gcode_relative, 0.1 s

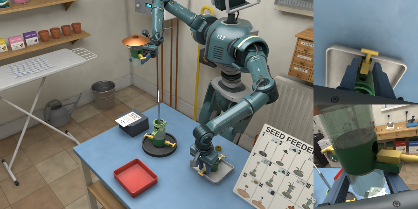R 557 10 1236, 75 63 -18, 64 -77 0, 57. L 438 513 925, -16 -6 -98, 38 -93 0, 27. Base. Camera 911 1218 1788, -29 -79 -54, -93 36 -2

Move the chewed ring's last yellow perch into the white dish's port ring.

T1 G91 G1 X0.0 Y0.0 Z0.0 A0.0 B0.0 C0.0 S48.7
T2 G91 G1 X0.0 Y0.0 Z2.9 A0.0 B0.0 C0.0 S28.2
